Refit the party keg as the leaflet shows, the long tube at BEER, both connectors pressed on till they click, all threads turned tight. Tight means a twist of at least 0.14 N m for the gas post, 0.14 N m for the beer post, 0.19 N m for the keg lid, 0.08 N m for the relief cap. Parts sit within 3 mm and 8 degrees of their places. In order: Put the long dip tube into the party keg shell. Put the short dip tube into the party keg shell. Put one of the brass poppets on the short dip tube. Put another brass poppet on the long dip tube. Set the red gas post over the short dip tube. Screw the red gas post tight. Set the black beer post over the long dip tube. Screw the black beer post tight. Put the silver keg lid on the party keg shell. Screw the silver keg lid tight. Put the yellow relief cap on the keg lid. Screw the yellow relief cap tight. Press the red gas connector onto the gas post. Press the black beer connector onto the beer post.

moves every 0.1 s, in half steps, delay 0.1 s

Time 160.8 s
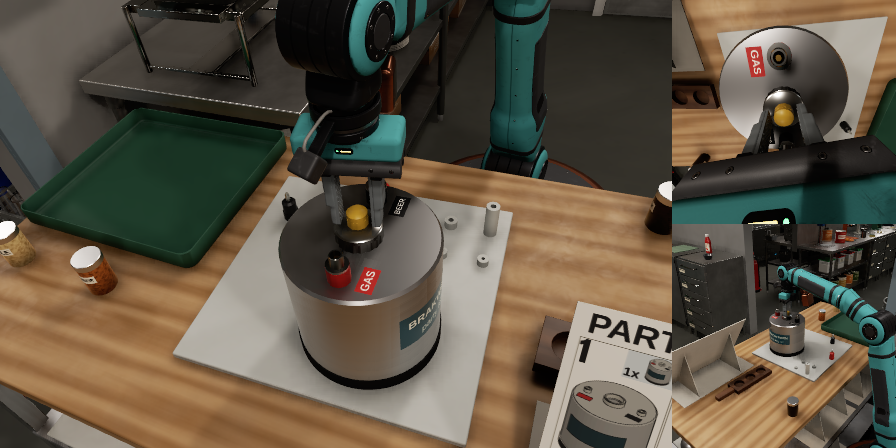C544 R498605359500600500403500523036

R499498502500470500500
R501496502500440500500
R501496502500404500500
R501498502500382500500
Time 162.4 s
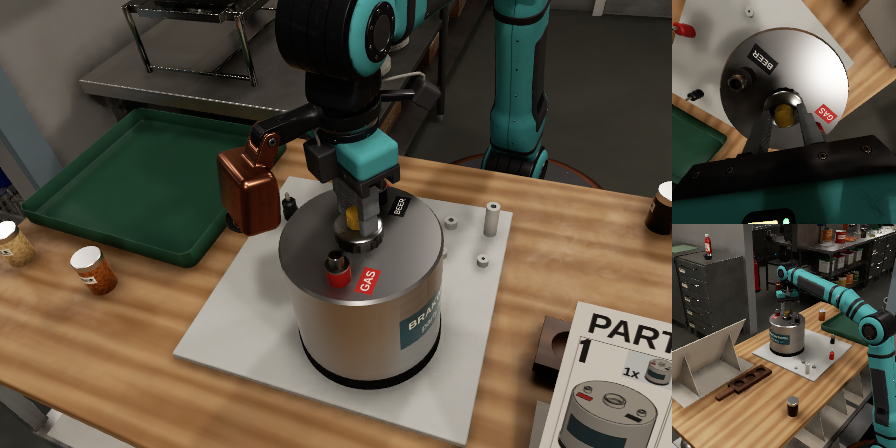C544 R497605359500600500568500426036

R501498502500360500500
R501498502500360500500
R501498502500360500500
R501496502500360500500
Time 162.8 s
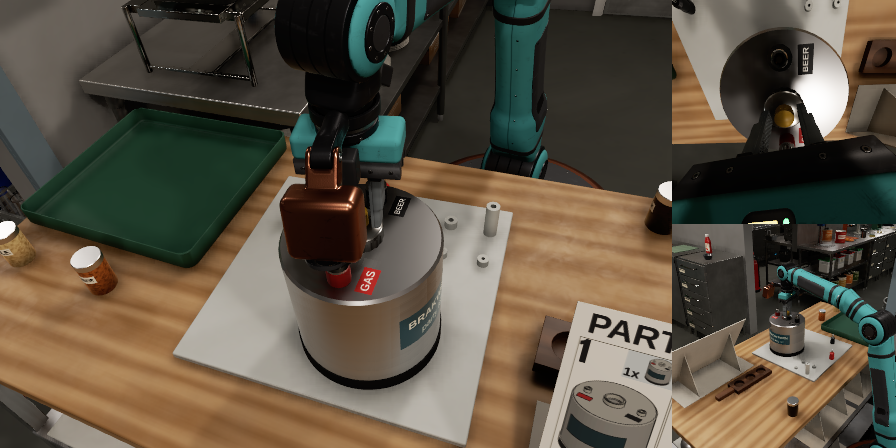C544 R497605359500600500599500488036

R501498502500360500500
R501498502500360500500
R499498502500360500500
R499496502500366500500
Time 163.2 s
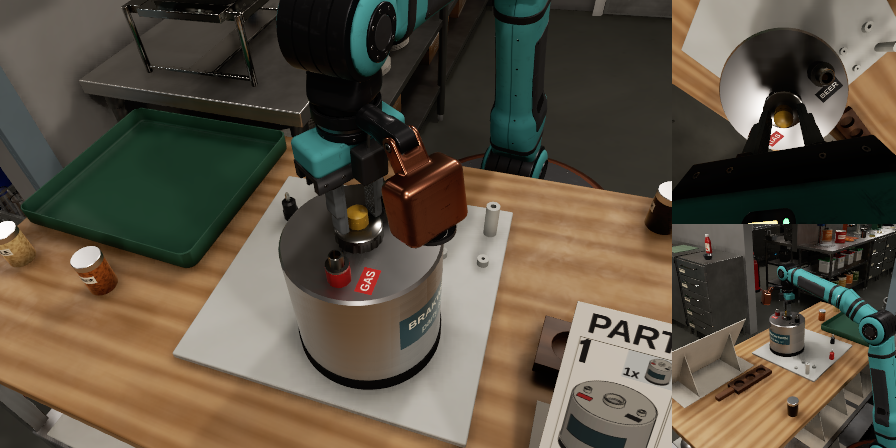C544 R497606359499600500578500563036

R499496502501388498500
R502496501501418498500
R502498501500454500500
hold
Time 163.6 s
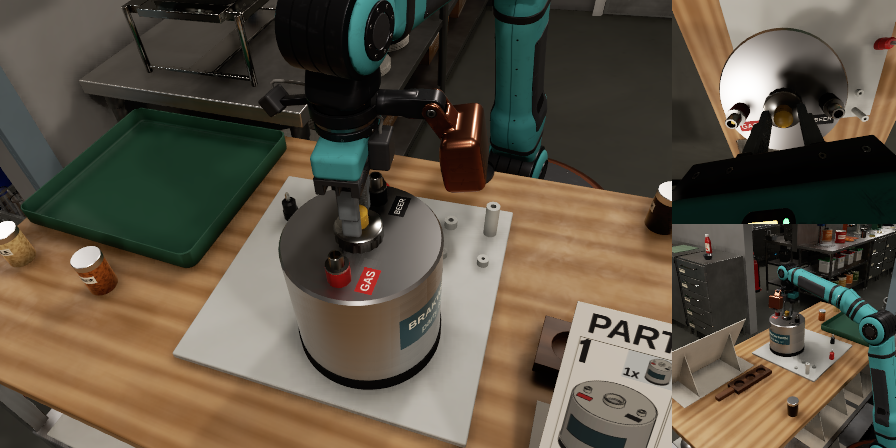C544 R497605359500600500521500598036

R501498502500494500500
R501498502500498500464
hold
hold
